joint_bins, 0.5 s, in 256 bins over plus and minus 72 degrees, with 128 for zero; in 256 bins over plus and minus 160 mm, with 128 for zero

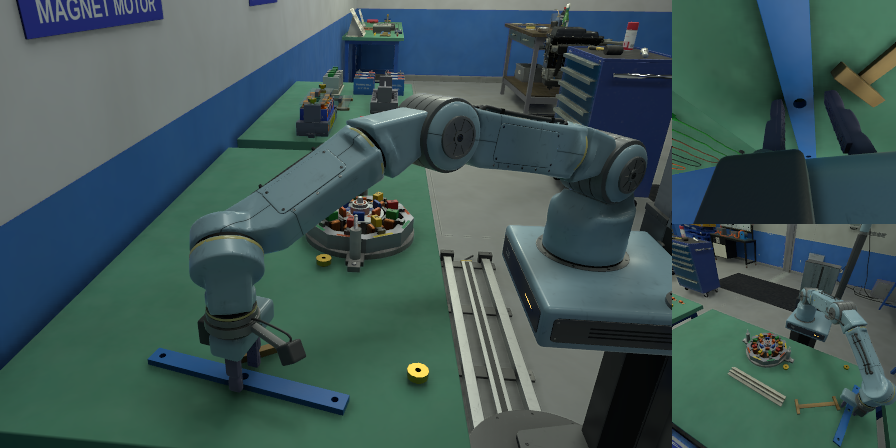R joints -34 69 6 46 -27 76 30, 632 411 19, 1 1 -100, -22 -98 -1, 41. Torso joints 542. Base. Camera 450 920 498, 9 -90 -43, -99 -10 1

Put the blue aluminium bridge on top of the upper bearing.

128 128 128 129 128 127 128 2 128 128 128 128
